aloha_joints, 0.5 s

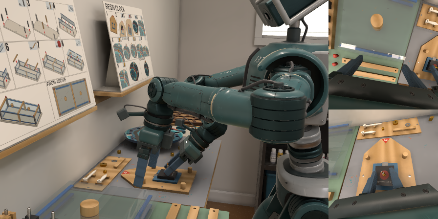R joints 74 3 -110 112 -155 89 108, 381 77 40, 67 15 -72, 21 -98 0, 35. L joints 84 84 -86 127 -99 80 43, 377 347 141, 20 -1 -98, 0 -100 1, 110. Torso joints 440. Base. Camera 149 1116 482, 23 -95 -22, -97 -24 2
[1.470, 1.472, -1.502, 2.213, -1.731, 1.401, 0.757, 1.00, 1.294, 0.046, -1.926, 1.958, -2.711, 1.561, 1.886, 0.31, 0.440, 0.000, 0.000, 0.000]

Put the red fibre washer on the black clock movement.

[1.470, 1.465, -1.501, 2.214, -1.732, 1.403, 0.766, 0.64, 1.336, 0.073, -1.892, 2.003, -2.661, 1.550, 1.833, 0.41, 0.440, 0.000, 0.000, 0.000]
